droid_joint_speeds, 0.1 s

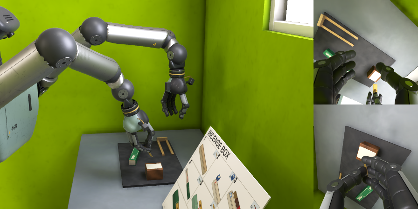R joints 127 1 -117 99 -49 13 -25, 540 101 135, 29 20 -93, -75 -56 -36, 0, tips 0 -6 144, 23 1 145, 0 8 147, -23 -1 145. L joints 131 -13 139 70 69 50 -4, 639 274 209, 0 0 -100, 70 -71 0, 40, tips 0 30 145, 23 -28 146, 0 -28 147, -23 -28 147. Torso joints 591. Base. Camera 705 -1079 637, -10 95 -28, 99 11 0

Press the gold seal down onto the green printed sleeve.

[0.03, 0.20, -0.05, 0.12, 0.21, 0.13, -0.65, 1.00, 0.000, 0.000, 0.000, 0.000, 0.000, 0.000, 0.000, 0.000, 0.000, 0.000, 0.000, 0.000, 0.00, 0.00, 0.00, 0.00, 0.00, 0.00, 0.00, 0.68, 0.000, 0.000, 0.000, 0.000, 0.000, 0.000, 0.000, 0.000, 0.000, 0.000, 0.000, 0.000, 0.000, 0.000, 0.000, 0.00]
